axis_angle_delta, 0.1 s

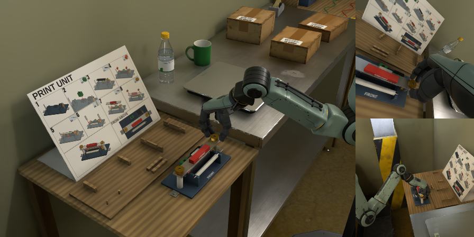R 485 -159 47, -1 0 -100, 50 -86 0, 27, tips 14 34 148, 31 79 149, 8 82 150, -13 50 70. Base. Camera 815 840 813, -17 -81 -56, -98 22 -2

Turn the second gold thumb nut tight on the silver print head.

position: 0.0 0.0 0.0; rotation: 0.00 -0.01 1.00 17.5; gripper: 3.2; thumb: 0.5 -0.3 0.1; index: -0.1 0.4 0.1; middle: 0.0 0.0 0.0; ring: 0.0 -0.2 0.8
base: 0.0 0.0 0.0
